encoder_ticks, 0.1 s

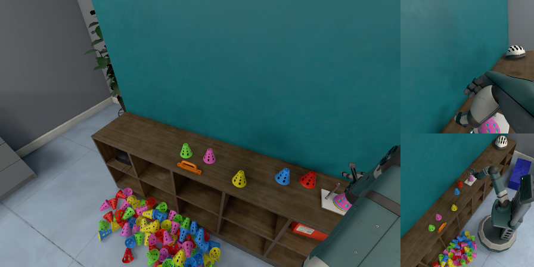R joints 47 37 114 -35 67, 531 -446 206, 82 -7 -57, -7 -100 1, 46, tips 15 17 124, 21 77 125, 4 77 125. Torso joints 515. Base. Camera 25 177 834, 76 4 -65, 5 -100 0
2580,2471,3346,1650,2811,46,15,17,124,21,77,125,4,77,125,515,0,0,2048

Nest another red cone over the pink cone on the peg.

2526,2512,3318,1625,2828,46,15,16,124,21,77,125,5,77,125,515,0,0,2048
